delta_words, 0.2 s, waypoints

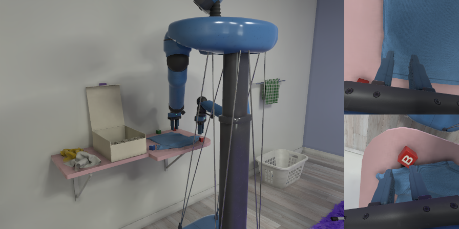R 198 490 1692, -3 100 4, -42 3 -91, 29. L 13 493 1821, 1 100 -2, -80 0 -60, 29. Base. Camera 556, 0 21 98, 100 1 0

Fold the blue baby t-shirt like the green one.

R right 0 tipaway 0 L left 1 away 1 tipaway 1 B509498500
